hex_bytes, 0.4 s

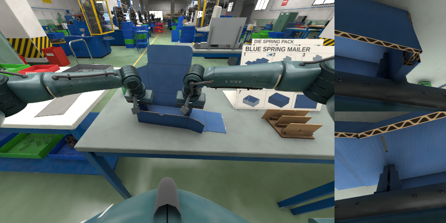R 97 347 400, 4 97 25, -98 -1 18, 3. L -109 343 439, 7 91 40, -98 -1 18, 10. Base. Head 0 40. Camera 364, 0 64 77, 100 0 0

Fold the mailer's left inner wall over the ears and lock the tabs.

800800800800800800FFF80D805827809816815EA1800800800800800
